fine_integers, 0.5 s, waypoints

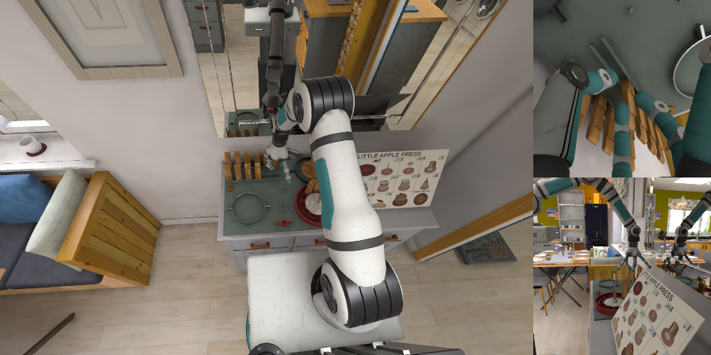R 642 75 174, 0 3 -100, -7 100 3, 28, tips 0 -22 147, 111 -36 131, 13 18 146, -13 18 147, -113 -37 129. Base. Camera 14 181 1017, 55 -5 -83, -9 -100 0
64200,7528,17355,1040,-31386,-522,2789,0,-2195,14687,11148,-3621,13050,1283,1777,14640,-1306,1768,14665,-11268,-3666,12924,0,0,0

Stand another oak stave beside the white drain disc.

65966,11462,17005,15458,-27418,-182,2820,0,-2214,14642,11207,-3647,13004,1227,1738,14627,-1302,1750,14665,-11240,-3678,12965,-6,8,0
